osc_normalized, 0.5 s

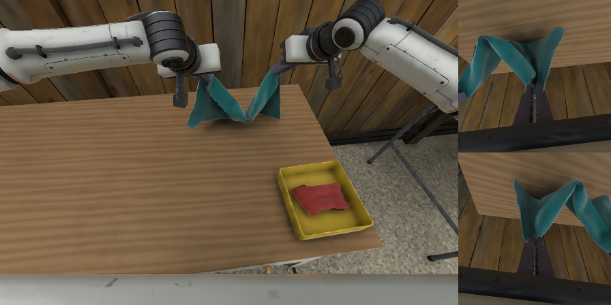R 683 -146 1020, 65 28 -71, -26 96 14, 5. L 641 68 1021, 70 -11 -71, 1 99 -14, 6. Base. Head 0 55. Camera 143 0 1351, 58 0 -81, 0 -100 0

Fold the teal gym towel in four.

[-0.180, 0.131, 0.395, 0.023, -0.097, 0.005, 0.94, -0.137, 0.170, 0.395, 0.015, -0.096, 0.003, 0.94, 0.000, 0.000, 0.000, 0.000, 0.000]
